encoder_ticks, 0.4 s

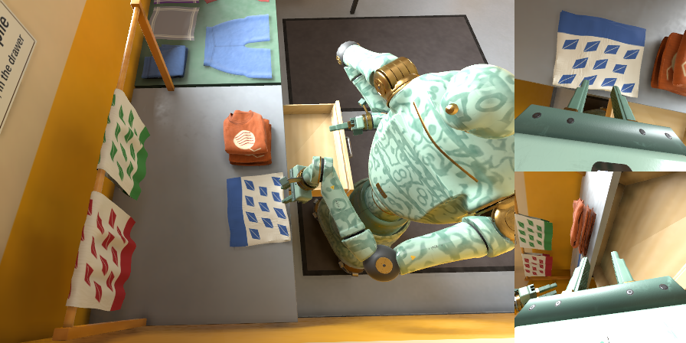R joints -7 64 -95 134 -23 -145 59, 155 -324 856, 88 -35 -33, -45 -33 -83, 40. L joints 79 -2 -82 91 81 -107 101, 478 -116 941, 40 -15 -90, -37 -93 -1, 40. Torso joints 312. Base. Camera 696 168 1896, -16 -38 -91, -92 39 -1
1965,2779,966,3573,1781,400,2719,40,2946,2026,1111,3078,2974,826,3199,40,312,0,0,2048

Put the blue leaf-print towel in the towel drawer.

2042,2790,945,3583,1820,375,2651,40,2946,2026,1111,3079,2974,826,3199,40,313,0,0,2048
